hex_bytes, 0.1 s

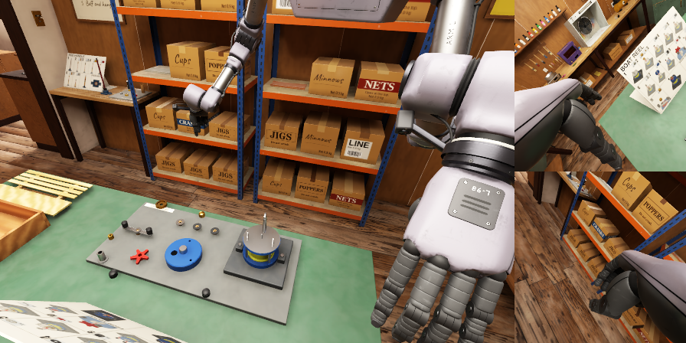R -260 498 1088, 0 100 0, -15 0 99, 24, tips 15 27 125, 22 67 125, 5 66 125, -11 40 67, -27 37 60. L 177 259 177, -1 100 0, 60 0 80, 96, tips 15 12 123, 26 -105 124, 5 -106 125, -16 -106 122, -40 -102 103. Base. Camera 612, 2 55 84, 100 -4 0

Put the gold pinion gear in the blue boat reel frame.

800800800800800800BFE80080080080080080080080080080080080080080080080080080080080080000080080080080080080080080080080080080080080080074F7358D8
